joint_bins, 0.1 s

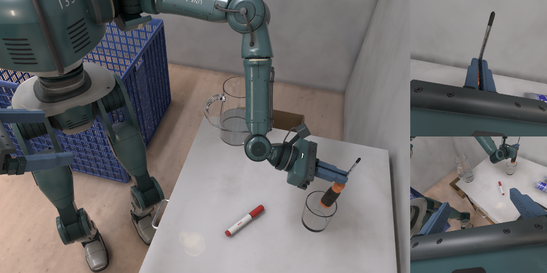R joints 60 32 -29 101 -70 89 -35, 431 -66 469, -13 85 -51, 99 15 0, 110. L joints 95 39 -146 78 -164 70 139, 623 484 220, 68 70 -23, 71 -70 -2, 5. Torso joints 417. Camera 914 -35 908, -60 32 -73, 48 88 -1

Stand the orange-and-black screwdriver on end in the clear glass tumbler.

128 128 128 128 128 128 128 255 119 125 130 120 126 127 132 0 128
